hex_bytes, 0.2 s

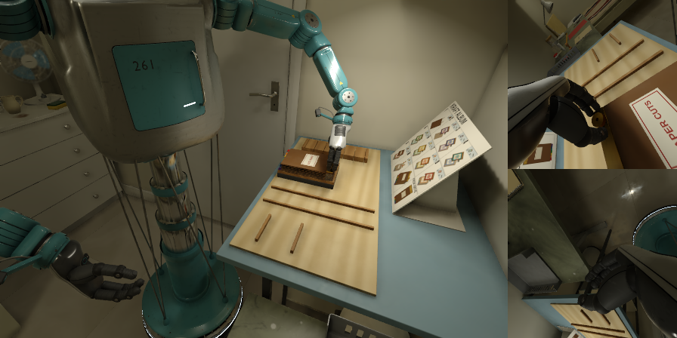R -230 424 294, 100 2 -4, -2 100 4, 24, tips 15 27 124, 21 67 125, 5 66 125. L 271 450 768, 0 100 1, 24 -1 97, 31, tips 15 -24 124, 24 -69 126, 6 -70 125. Base. Camera 540, 0 52 85, 100 1 0

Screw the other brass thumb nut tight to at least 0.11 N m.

800800800800800800BE68008008008008008008008008007FE7F98007FE80A26FAEF800800800800800800800800800800800800
